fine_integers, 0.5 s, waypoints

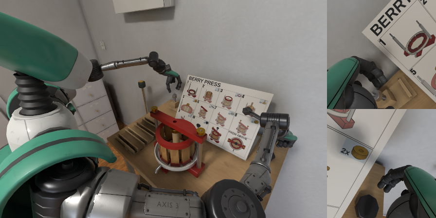R 708 -387 72, 0 0 -100, 98 -19 0, 60, tips 15 9 124, 24 84 125, 7 84 126, -10 41 66, -22 39 59. L 667 146 189, -1 1 -100, -99 11 1, 42, tips 15 -18 124, 23 -76 125, 6 -75 125, -10 -41 66, -22 -39 60. Base. Camera 129 -460 580, 50 68 -54, 76 -64 -10
70783,-38659,7217,-24268,-19922,-22,6021,1456,912,12434,2364,8422,12530,661,8443,12551,-993,4069,6564,-2162,3944,5922,66730,14581,18884,20946,-23405,-162,4230,1528,-1818,12436,2324,-7551,12504,620,-7544,12482,-958,-4066,6563,-2151,-3938,5966,0,0,0

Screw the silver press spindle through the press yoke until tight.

70774,-38697,7227,-24268,-19919,-25,6047,1466,889,12433,2359,8352,12525,657,8393,12552,-995,4071,6579,-2140,3945,5924,73559,20958,13917,23162,-21232,-156,4279,1500,-1784,12450,2328,-7555,12502,623,-7538,12485,-960,-4083,6518,-2132,-3940,5970,8,24,6
